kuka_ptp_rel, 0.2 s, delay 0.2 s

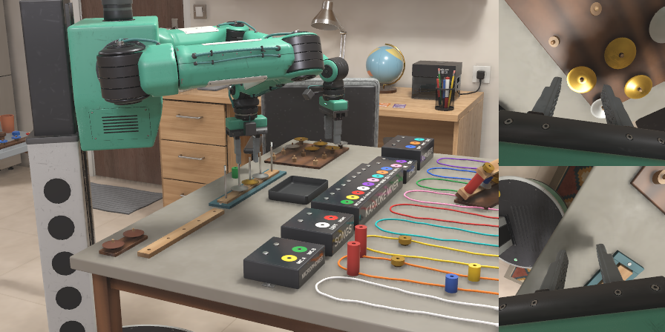R joints 93 -5 -108 104 -91 71 8, 368 155 40, 0 0 -100, 98 18 0, 40. L joints 91 42 -103 86 91 -78 54, 647 281 59, 0 0 -100, -19 98 0, 56. Torso joints 584. Base. Camera 156 -1776 569, 11 96 -27, 99 -12 -2

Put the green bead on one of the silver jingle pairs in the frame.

R: PTP_REL {A1 1.16, A2 0.83, A3 0.95, A4 1.99, A5 0.72, A6 0.71, A7 2.13}
L: PTP_REL {A1 0.02, A2 0.01, A3 0.00, A4 0.05, A5 -0.01, A6 -0.01, A7 0.04}
